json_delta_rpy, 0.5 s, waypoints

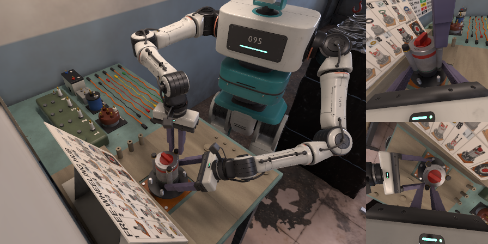R 521 -86 985, 0 0 -100, 19 -98 0, 22. L 559 -74 890, 24 -83 -50, -96 -27 0, 95. Base. Camera 964 210 1602, -62 -38 -68, -53 85 1

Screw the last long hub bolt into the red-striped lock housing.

{"right": {"position": {"x": 0.1, "y": -0.3, "z": -0.2}, "rotation": {"roll": 0.0, "pitch": 0.0, "yaw": -0.1}, "grip": 0.05}, "left": {"position": {"x": 0.0, "y": 0.1, "z": -2.0}, "rotation": {"roll": 0.3, "pitch": 0.0, "yaw": 0.0}, "grip": 0.67}}
